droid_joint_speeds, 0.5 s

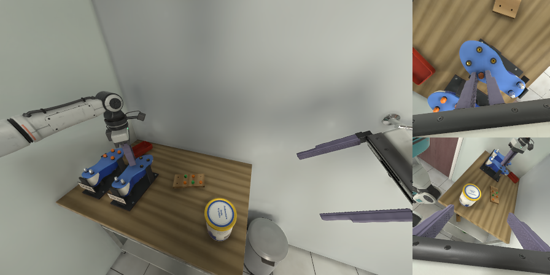R joints 43 53 -15 111 -70 91 -64, 424 -170 271, 8 78 -62, 91 20 36, 128. L joints 89 60 -87 76 89 -92 147, 515 436 122, 0 0 -100, -76 -65 0, 20. Torso joints 248. Base. Camera 156 21 538, 81 20 -55, 24 -97 0

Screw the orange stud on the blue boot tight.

[0.00, 0.00, 0.00, 0.00, 0.00, 0.00, 0.00, 0.00, 0.00, 0.00, 0.00, 0.00, 0.00, 0.00, -0.04, 0.93, 0.000, 0.000, 0.000, 0.000]
